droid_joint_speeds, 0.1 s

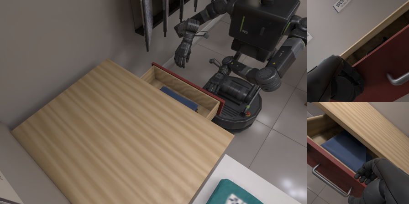R joints 25 45 -6 140 45 -98 36, 406 -244 195, 0 7 -100, 99 11 1, 39, tips 14 20 124, 21 74 125, 4 74 125, -12 75 122, -27 76 109. L joints 84 1 -124 111 1 -110 124, 442 -46 89, 58 0 -81, -81 0 -58, 0, tips 15 -42 124, 21 -51 125, 4 -48 124, -13 -51 121, -28 -53 110. Torso joints 181. Base. Camera 1214 254 1110, -41 -41 -81, -64 76 -6

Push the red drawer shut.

[-0.03, 0.00, -0.01, -0.01, -0.02, 0.02, -0.01, 0.60, 0.000, 0.000, 0.000, 0.000, 0.000, 0.000, 0.000, 0.000, 0.000, 0.000, 0.000, 0.000, 0.000, 0.000, 0.000, -0.24, 0.09, 0.05, -0.35, -0.52, 0.13, -0.20, 1.00, 0.000, 0.000, 0.000, 0.000, 0.000, 0.000, 0.000, 0.000, 0.000, 0.000, 0.000, 0.000, 0.000, 0.000, 0.000, 0.006, 0.000, 0.000, 0.00]
